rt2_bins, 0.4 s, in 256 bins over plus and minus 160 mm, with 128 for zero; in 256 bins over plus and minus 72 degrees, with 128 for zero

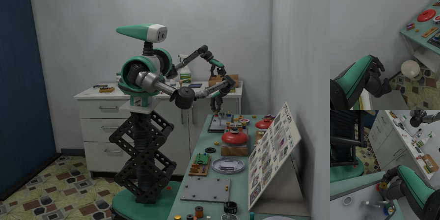R 444 56 48, 0 0 -100, -67 74 0, 19, tips 16 31 125, 23 65 125, 6 65 126, -10 40 66, -21 39 60. L 432 363 192, 0 0 -100, -100 9 0, 12, tips 18 -28 106, 18 -66 108, 6 -43 74, -10 -40 66, -22 -39 59. Base. Camera 647 -1959 648, -25 93 -28, 97 24 -7

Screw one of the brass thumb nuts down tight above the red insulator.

0 128 128 128 128 128 73 250 129 134 126 128 125 127 128 125 127 128 128 125 128 128 125 128 128 128 128 128 128 223 128 128 128 128 128 128 128 128 128 128 128 128 128 128 128 128 128 128
